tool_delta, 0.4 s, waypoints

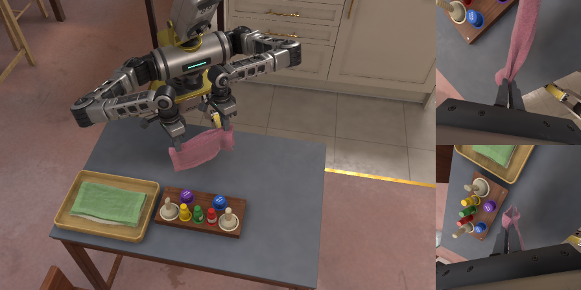R -172 1103 896, 8 99 -15, -49 17 85, 4. L -5 1104 989, 8 99 -14, -49 17 86, 5. Base. Camera 1300, -2 77 63, 100 3 0

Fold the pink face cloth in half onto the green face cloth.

R500500500500500500500 L500500500500500499499 B500500500
